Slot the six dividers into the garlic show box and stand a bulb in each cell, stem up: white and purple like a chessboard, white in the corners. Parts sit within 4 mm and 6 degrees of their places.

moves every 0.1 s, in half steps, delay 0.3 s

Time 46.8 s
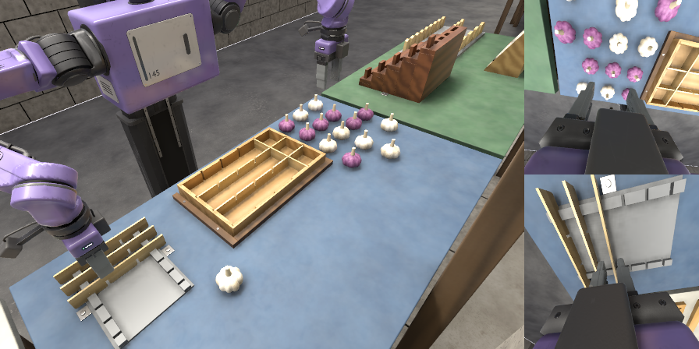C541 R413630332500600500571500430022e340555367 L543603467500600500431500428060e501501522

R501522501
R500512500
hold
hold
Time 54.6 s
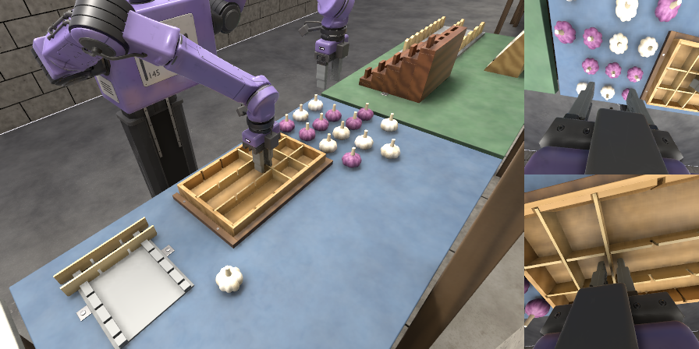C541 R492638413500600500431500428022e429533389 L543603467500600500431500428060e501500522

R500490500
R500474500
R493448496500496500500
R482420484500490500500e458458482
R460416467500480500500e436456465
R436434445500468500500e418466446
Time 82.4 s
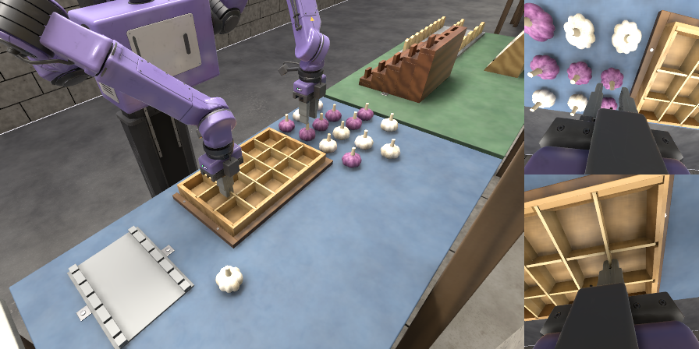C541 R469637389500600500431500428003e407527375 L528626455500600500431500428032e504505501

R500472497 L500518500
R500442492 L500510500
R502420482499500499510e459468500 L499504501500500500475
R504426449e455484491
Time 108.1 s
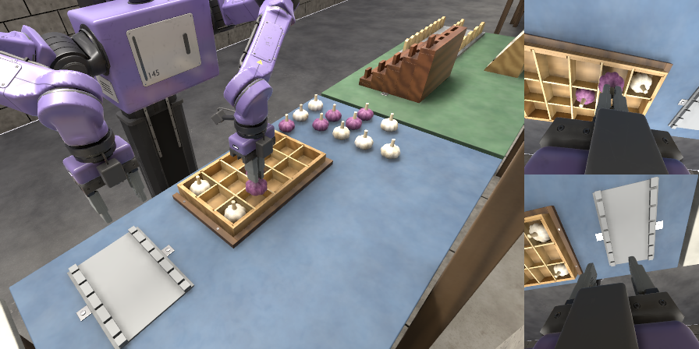C541 R428603346500600500431500428060e350527372 L487622384500600500431500428008e506542463

L500518500
L501508501500500500524
hold
hold
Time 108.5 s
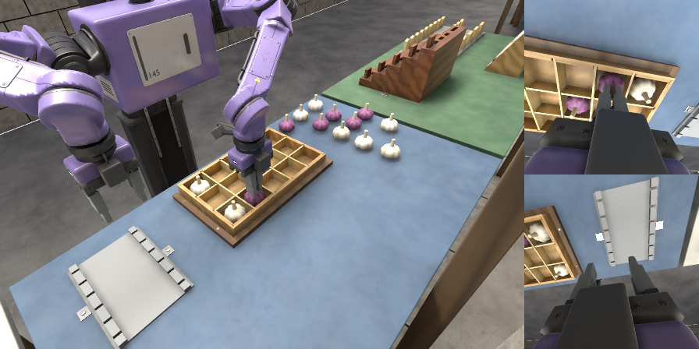C541 R428603347500600500431500428060e350527372 L487631383500600500431500428008e504547460

hold
hold
hold
L500484500499500499500
L506468503e508486509
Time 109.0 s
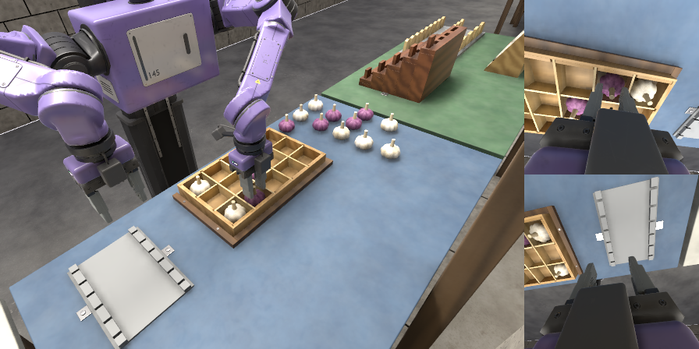C541 R428603347500600500431500428060e350527372 L487631383500600500431500428032e504547460

L534454515e525476526
L567452530499500499500e541472543
L597464543497500497500e554476556
L612480551e558486564
L618494554e555496561
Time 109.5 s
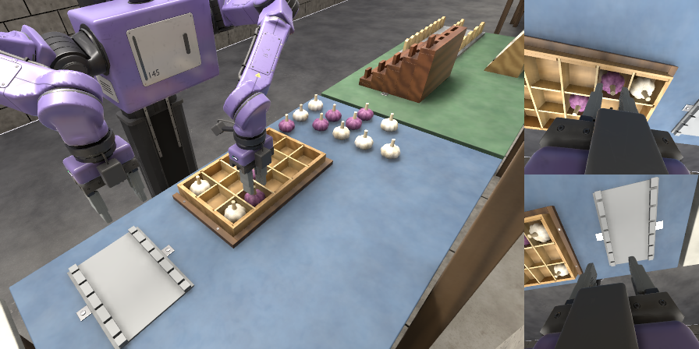C541 R428603346500600500431500428060e350527372 L488627384501600499431500428032e506545462

L620498554499500499500e552500563
L620500554e548504562
L620500554499500496500e543506559
L620500554e538512557
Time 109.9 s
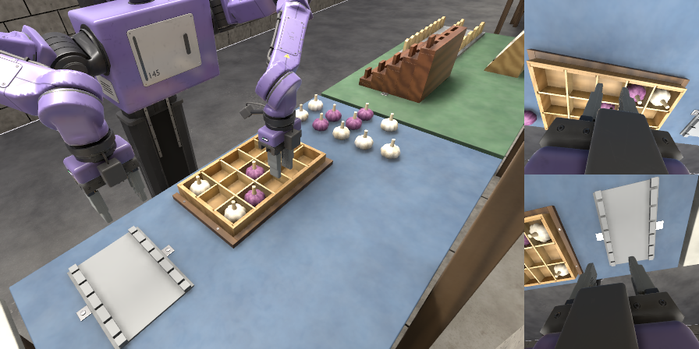C541 R428603347500600500431500428060e350527372 L507622392502600498431500428032e516542473

L619500555
L620500554499500499500
L620500554497500497500
L620500554e523518544
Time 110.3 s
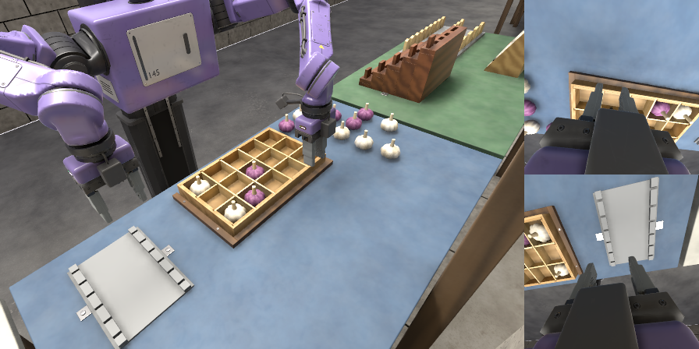C541 R428603347500600500431500428060e350527372 L528622401503600497431500428032e524543483

L619500555e520524539
L619500555499500499500
L618500554499500496500
L615502551
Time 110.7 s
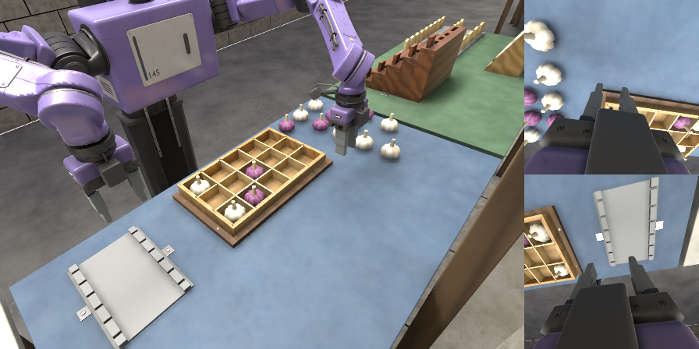C541 R428603347500600500431500428060e350527372 L549622411504600495431500428032e528545492

L605504546
L590508542
L570512533
L548516521
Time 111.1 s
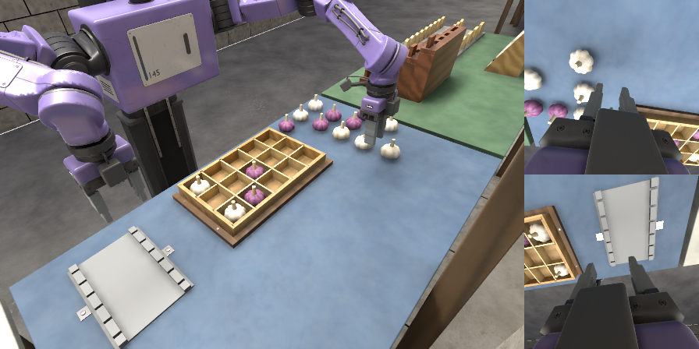C541 R428603347500600500431500428060e350527372 L570622420505600495431500428032e531549497

L527516510499500499500
L511512503
hold
hold
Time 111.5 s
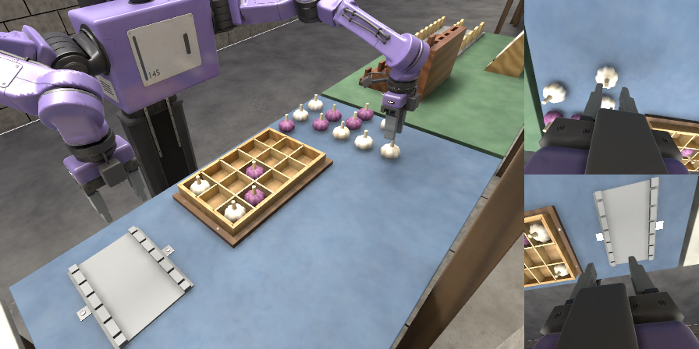C541 R428603347500600500431500428060e350527372 L584624427506600495431500428032e531553495

hold
L500508503
L501516504e504514502
L500528506
L501532504
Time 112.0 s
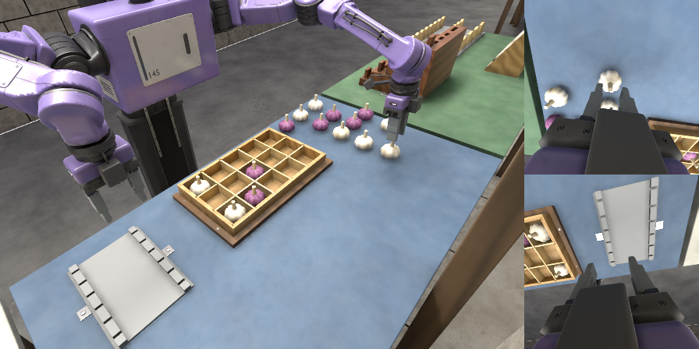C541 R428603347500600500431500428060e350527372 L585626427506600494431500428032e531555495

L500528503
L501520501
hold
hold
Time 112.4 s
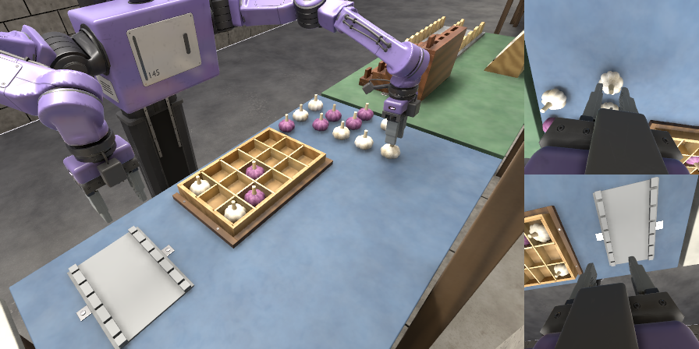C541 R428603347500600500431500428060e350527372 L585630428506600494431500428032e532557495

L500500500
L500500500500500500475
hold
hold
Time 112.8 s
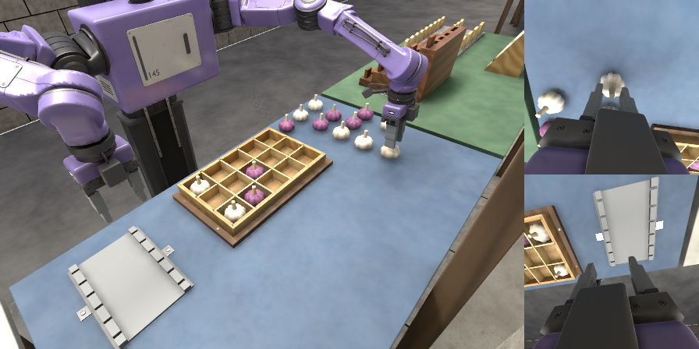C541 R428603347500600500431500428060e350527372 L586632428506600494431500428032e531558495

L500500500500500500497
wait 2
L500498500
L500484500
L497466500
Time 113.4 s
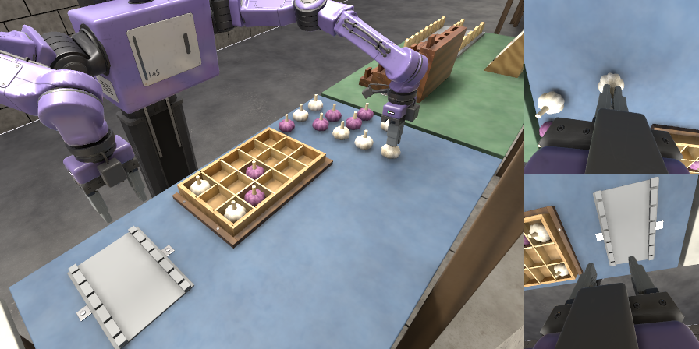C541 R428603347500600500431500428060e350527372 L586632428506600494431500428008e531558495

L493432498
L480410497
L449410485e501448527
L416430475
L389460468
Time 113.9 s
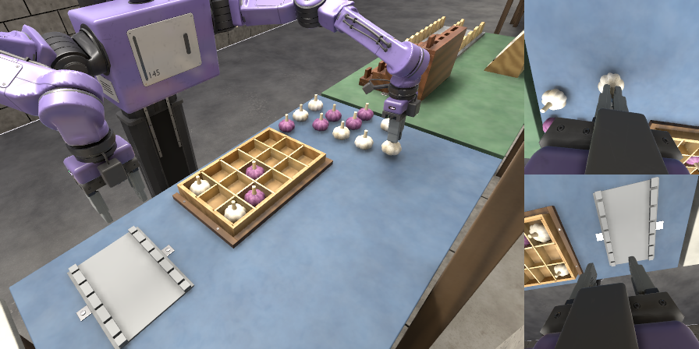C541 R428603347500600500431500428060e350527372 L585627428506600494431500428008e532555496

L378480465
L374494463e493470504
L374498463e492476494
L372502462e489478486
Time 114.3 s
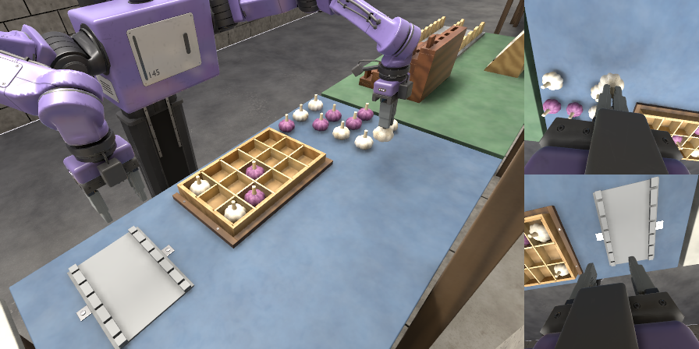C541 R428603347500600500431500428060e350527372 L573614424507600494431500428008e531546501

L372502462e486476477
L372500462e482474470
L374500463e480476464
L374500463e477476458
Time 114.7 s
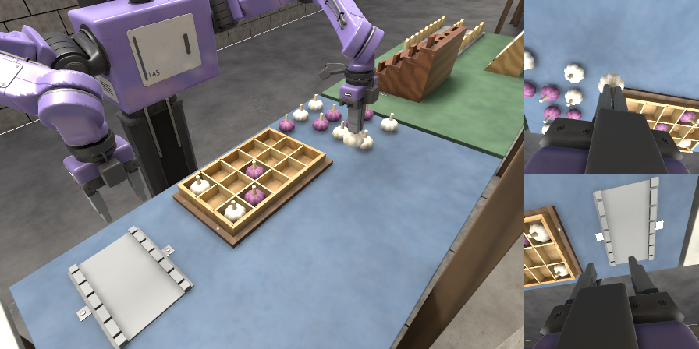C541 R428603347500600500431500428060e350527372 L551613417507600494431500428008e530541501

L374500463e473478454
L374500463e469478447
L374500463e463480444
L374500463e460482441
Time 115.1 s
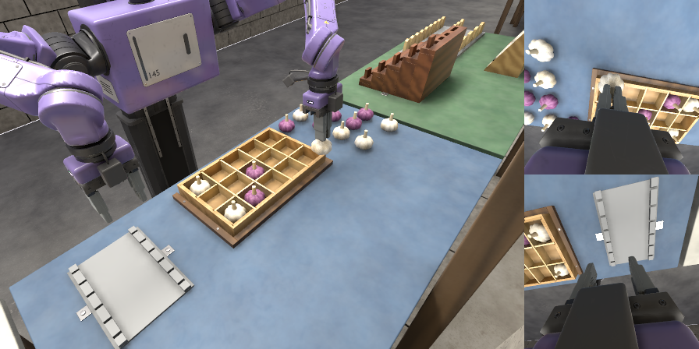C541 R428603347500600500431500428060e350527372 L529613411507600494431500428008e526536495

L374500463e455484438
L374500463e450486437
L375504465e446492435
L385516466e446500438
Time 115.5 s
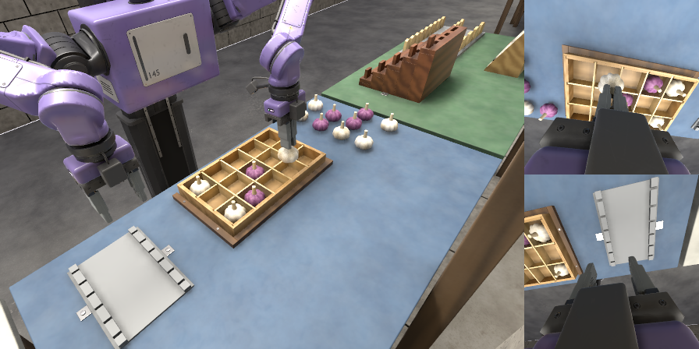C541 R428603347500600500431500428060e350527372 L506613404506600494431500428008e520532485

L402530470e450510442
L430546479e464520454
L458556488e480528464
L482562495
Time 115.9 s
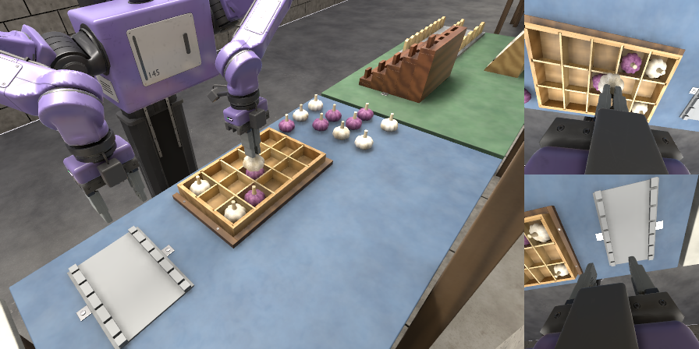C541 R428603347500600500431500428060e350527372 L484614398506600494431500428008e511530474

L494560500
L499550501
L500534500
L500518500
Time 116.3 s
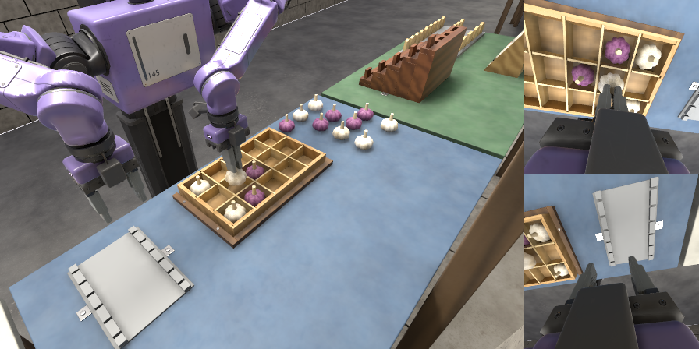C541 R428603346500600500431500428060e350527372 L475623395506600494431500428008e506535466

L500508500500500500524
hold
hold
hold
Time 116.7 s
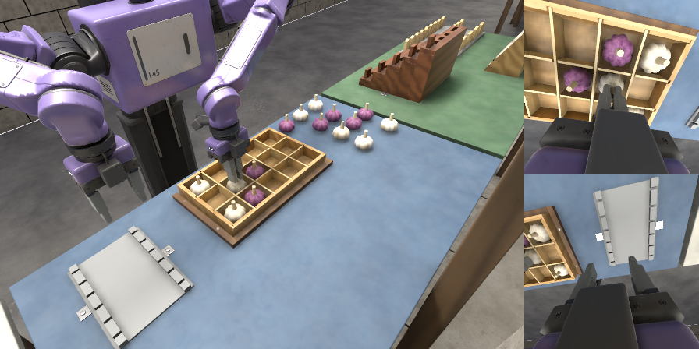C541 R428603347500600500431500428060e350527372 L475631395506600494431500428008e505538464

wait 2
L501484501
L506470503501500501500
L532454516e526482530
L563452531503500503500
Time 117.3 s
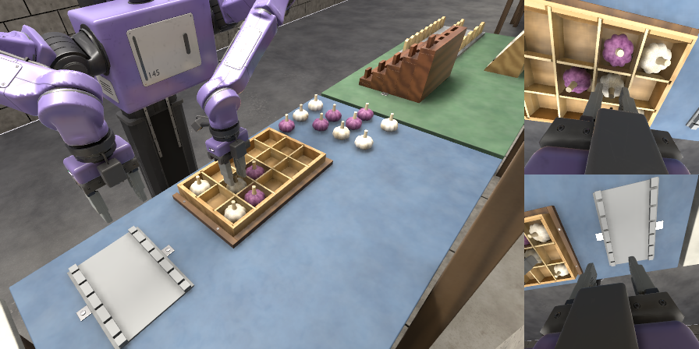C541 R428603347500600500431500428060e350527372 L474631395506600494431500428032e505538464

L592464545
L608480552503500503500e561494572
L613494555e561504575
L616500555e556510576
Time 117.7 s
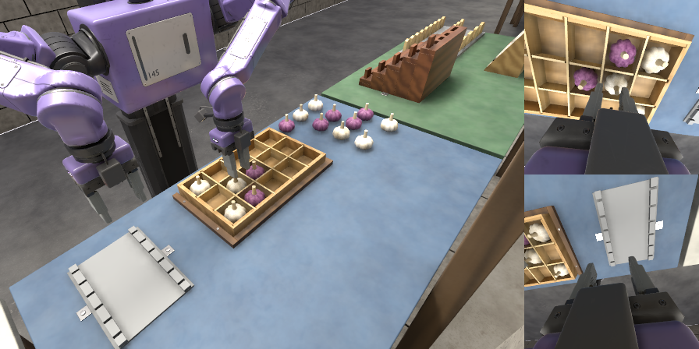C541 R428603346500600500431500428060e350527372 L479625397505600495431500428032e509535469

L618500556501500501500e549510575
L618500556503500503500e544512575
L618500556e538512572
L616500555504500502500e534518567
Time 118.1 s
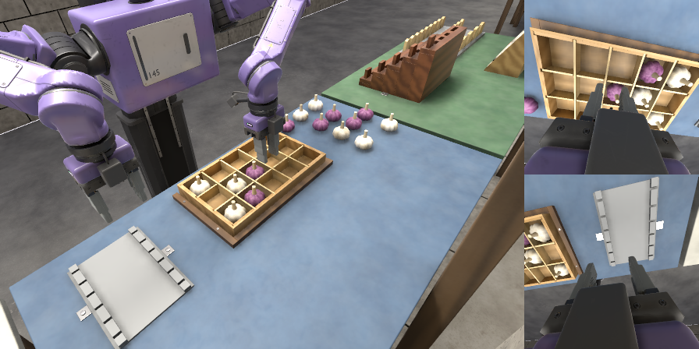C541 R428603347500600500431500428060e350527372 L499622406504600496431500428032e520535482

L616500555e530520566
L616500555e526520561
L615500556501500501500e520518556
L615500556503498503500e517522550
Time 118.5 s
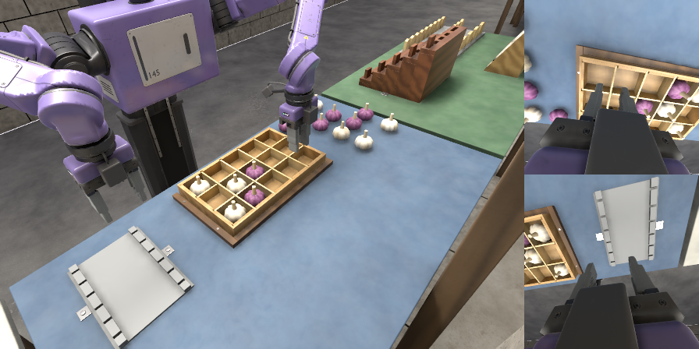C541 R428603347500600500431500428060e350527372 L519622416502600497431499428032e527537495

L615500556
L616500555
L611502552503500500500
L602506549e508522520
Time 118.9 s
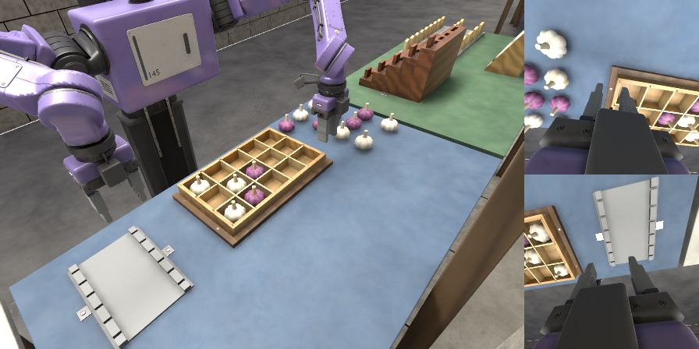C541 R428603347500600500431500428060e350527372 L540622426501600498431499428032e531541506

L585508540e507524513
L567512533
L545516521
L525516512
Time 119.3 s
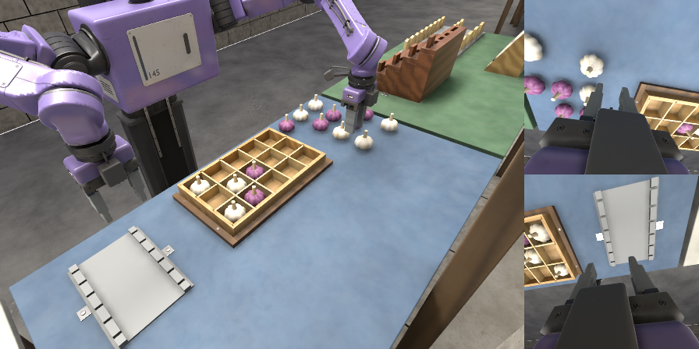C541 R428603347500600500431500428060e350527372 L560622435500600500431500428032e533544511

hold
L504504502
hold
L500500500
